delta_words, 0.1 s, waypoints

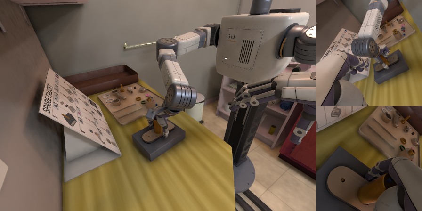R -21 405 448, 0 100 1, -62 0 78, 62, tips 15 8 124, 23 85 126, 6 86 126, -10 41 59, -22 41 54. L 210 197 237, -22 95 22, 68 31 -67, 96, tips 15 12 123, 21 -106 124, 4 -106 125, -13 -107 122, -28 -104 102. Base. Camera 1314, -3 54 84, 100 6 0

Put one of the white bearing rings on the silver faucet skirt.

R up 2 ccw 1 tipleft 1 close 1t501500500i500499500m500499500r500500505l500499504 L away 1 ccw 1 B500500500
